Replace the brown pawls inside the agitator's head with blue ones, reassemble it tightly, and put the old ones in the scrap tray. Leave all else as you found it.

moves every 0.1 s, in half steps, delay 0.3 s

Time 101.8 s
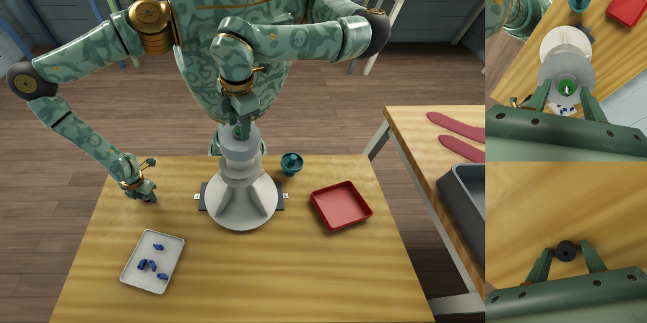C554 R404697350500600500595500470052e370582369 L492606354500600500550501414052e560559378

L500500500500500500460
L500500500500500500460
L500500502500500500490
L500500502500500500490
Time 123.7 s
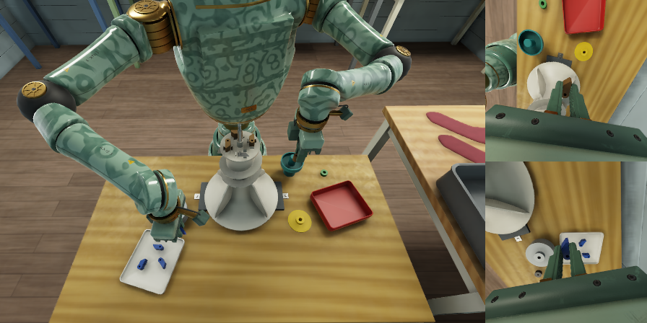C554 R456645306500600499497499400013e396575343 L537630347499600500502500400013e592588392

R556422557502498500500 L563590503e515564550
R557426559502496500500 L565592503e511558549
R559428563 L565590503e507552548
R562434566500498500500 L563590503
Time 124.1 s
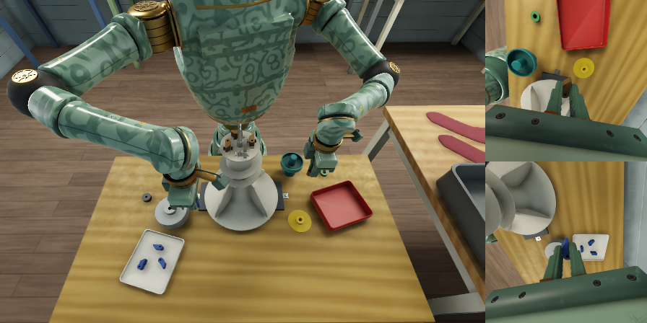C554 R469626320500600500498500400013e399568341 L553653347499600500501500400013e596604403

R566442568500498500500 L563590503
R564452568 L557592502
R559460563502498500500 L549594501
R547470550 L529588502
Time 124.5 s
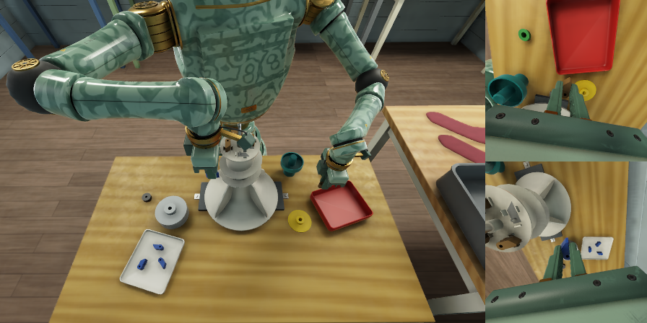C554 R482613334500600500500500400013e408562337 L567673348500600500501500400013e597614413

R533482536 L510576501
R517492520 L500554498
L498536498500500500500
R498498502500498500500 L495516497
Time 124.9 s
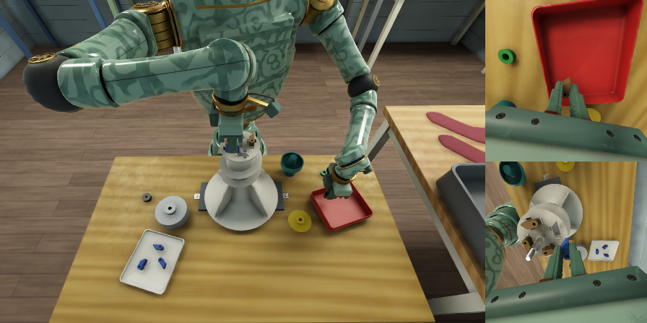C554 R491608343500600500501500400013e419558335 L573690348500600500501500400013e593620416

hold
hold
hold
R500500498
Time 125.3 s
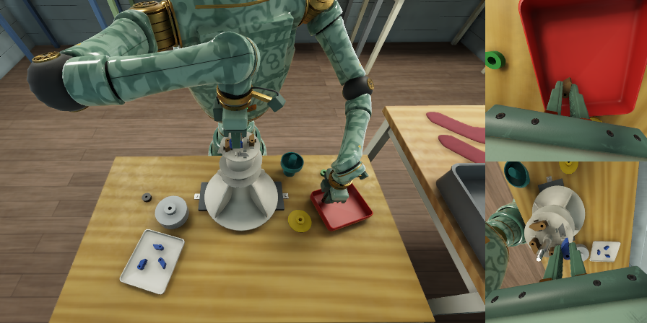C554 R491607345500600500502500400013e420558335 L573694348500600500501500400013e592621415

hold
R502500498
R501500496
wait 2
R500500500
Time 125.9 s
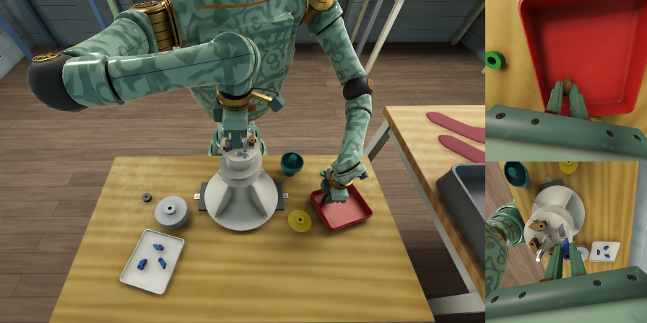C554 R491607344500600500502500400013e420558335 L573694348500600500501500400013e592621415

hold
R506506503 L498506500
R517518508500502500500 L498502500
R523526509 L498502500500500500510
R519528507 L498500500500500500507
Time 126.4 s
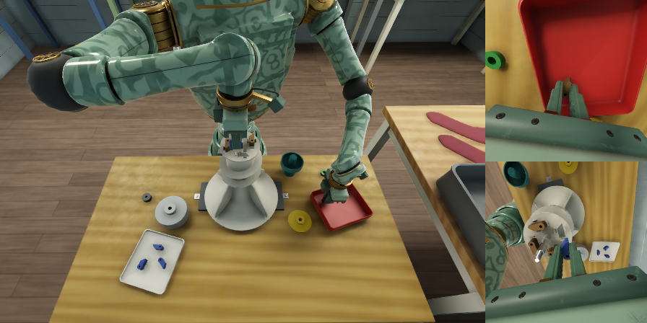C554 R492608344500600500502500400013e420558334 L573694348500600500501500400013e592622415

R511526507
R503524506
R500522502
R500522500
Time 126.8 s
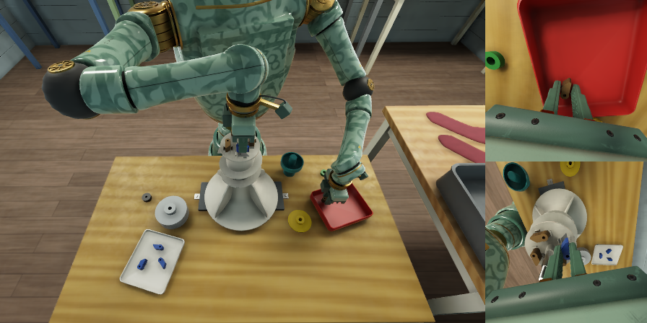C554 R496614346500600500501500400013e424562333 L572694348500600500501500400020e592622416

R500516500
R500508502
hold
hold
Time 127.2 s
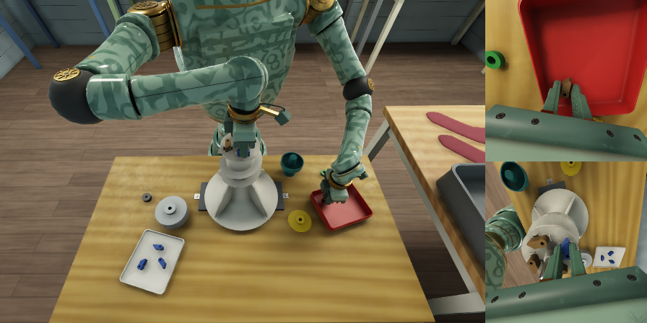C554 R496618346500600500501500400013e425564333 L572694348500600500501500400020e592622416

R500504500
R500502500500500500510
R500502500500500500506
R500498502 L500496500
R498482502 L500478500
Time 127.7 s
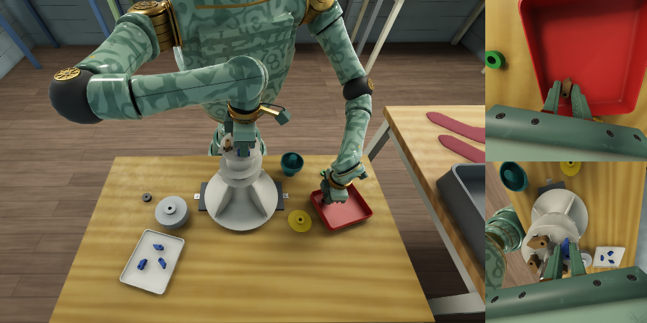C554 R496618346500600500501500400023e425564333 L572694348500600500501500400020e592622416

R496466499 L498456500
R478466489 L492430501
R457476478502502500500 L484414504
R431496465 L465410507
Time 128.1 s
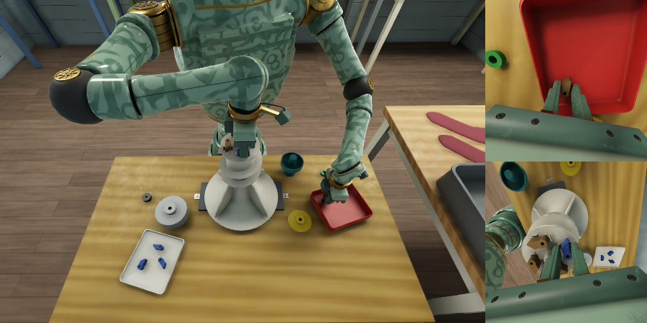C554 R496616346500600500501500400019e424562333 L572691348500600500501500400020e593620416

R413516455500504500500 L445410510
R409532452 L435412511
R411540454500502500512 L433414513
R415550455500502500500 L433414513
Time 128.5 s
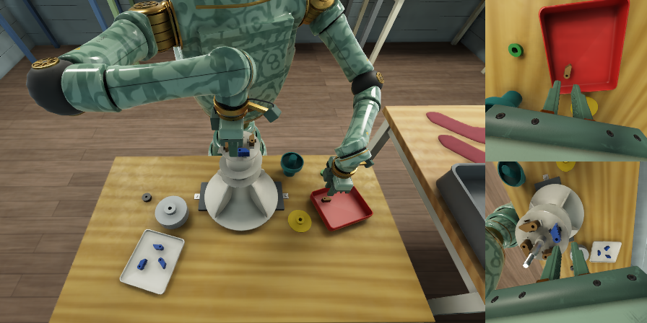C554 R482614338500600500499500400019e410561337 L565670349500600499501499400020e598614414

R420560459500504502500 L433414513500498500500
R426570462 L435416513
R433576465498504500500 L435414513
R435580467 L435414511
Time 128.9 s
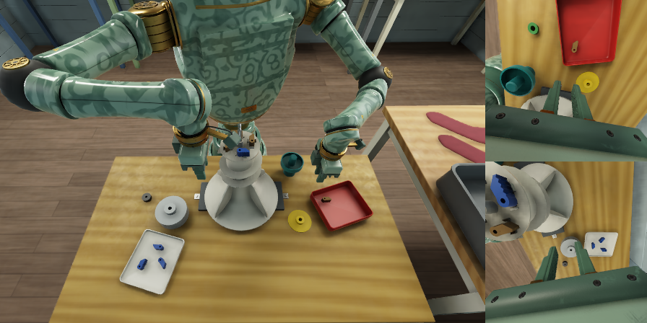C554 R464625328500600501497501400031e393567344 L551651352500600499502499400020e598606406

R435580467498502500500 L433414511
R437580466500502500500 L433412513e469430450
R437580468500504500500 L433414513
R435580467 L433414513
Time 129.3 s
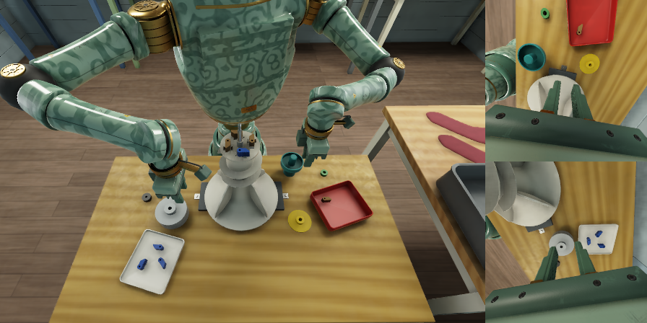C554 R451640321500600500495500400031e385573351 L539636354500600499502499400020e595591396

R437578466498502500500 L433414513
R437578466498504500500 L431416514
R437578468 L429420514e444428471
R439576468498502500500 L421430515500500500500e436436475
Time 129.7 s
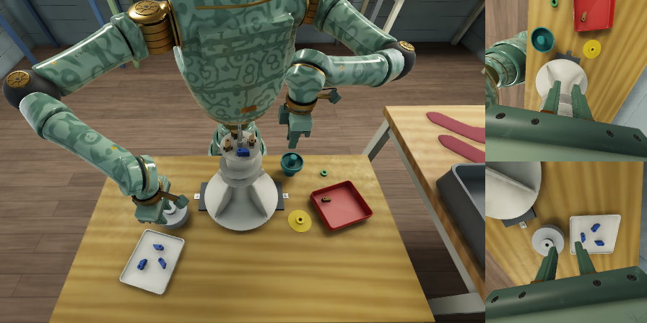C554 R437657313500600501493501400031e382578354 L524617357500600500501500400020e587574387

R445570469498502500500 L413442516e428442478
R458554475 L405462517e418458479
R472536484498502500500 L406486519e417482481
R487518492 L429530516
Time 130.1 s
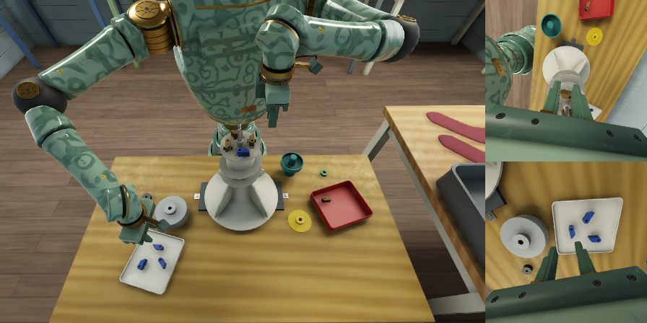C554 R424675306500600500491500400031e383584354 L508601360500600500501500400020e573559381

L461566509
L486570504
L496550503
L500524502
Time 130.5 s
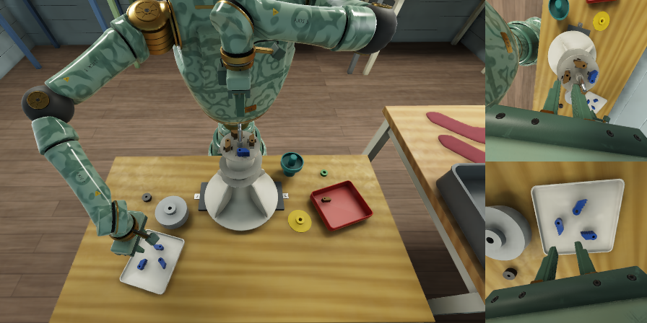C554 R418682303500600500490500401031e385586353 L490604364501600501502501400020e560561377

L500506502
hold
hold
hold
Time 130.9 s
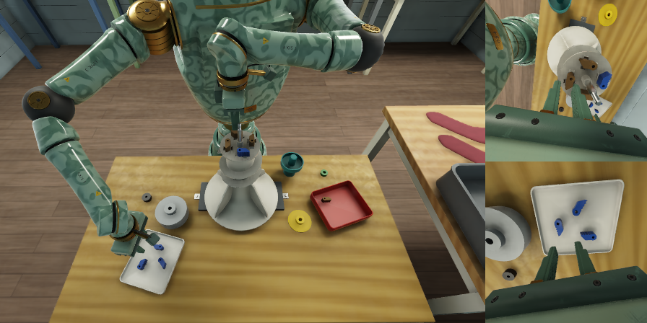C554 R418682303500600500490500401031e385586353 L490611364500600500501500400020e560566377

hold
R500498502 L500500500
R501498504
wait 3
R514512502500500500494 L501512496
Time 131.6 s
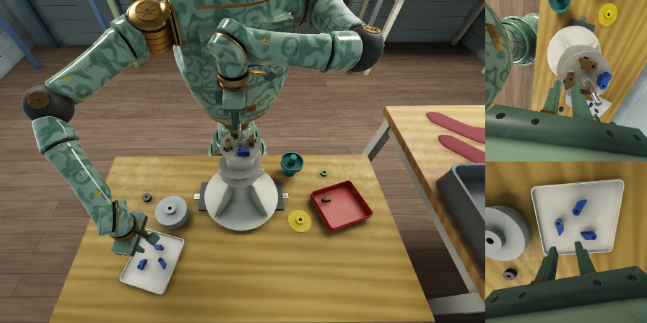C554 R419681303500600500489500401031e384586353 L490611364500600500501500400020e560567377

R527526504 L503526490500498500500
R533540504500498500500 L503530492e500532500
R533546504 L500526498
R521540503 L498516502
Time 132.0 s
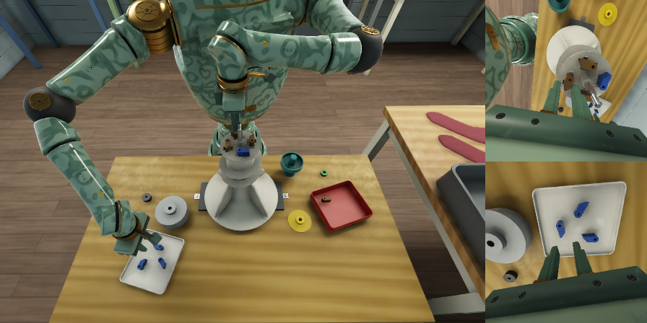C554 R421684304500600500489500401025e387588352 L490614363500600500502500400020e560569377

R506528501
R502514502
R500504502
R500500500
